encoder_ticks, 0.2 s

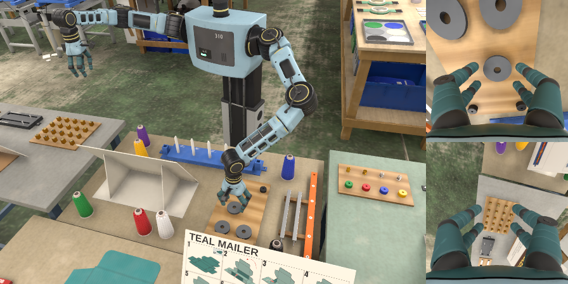R joints 117 80 -101 90 95 -106 -21, 435 -480 410, 0 0 -100, 86 51 0, 49, tips 19 -33 131, 19 33 131, -19 33 131, -19 -33 131. L joints 64 52 -99 84 -104 59 -46, 462 300 45, 0 0 -100, 13 -99 0, 60, tips 19 38 131, 19 -38 131, -19 -38 131, -19 38 131. Torso joints 829. Base. Camera 1078 705 968, -61 -47 -64, -57 82 -7
3382,2958,898,3068,3124,846,1810,49,19,-33,131,19,33,131,-19,33,131,-19,-33,131,2775,2638,917,2999,859,2720,1529,60,19,38,131,19,-38,131,-19,-38,131,-19,38,131,829,0,0,2048

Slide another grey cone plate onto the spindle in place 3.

3382,2958,898,3068,3124,846,1810,49,19,-33,131,19,33,131,-19,33,131,-19,-33,131,2752,2618,914,2965,854,2691,1523,60,19,38,131,19,-37,131,-19,-38,131,-19,38,131,829,0,0,2048
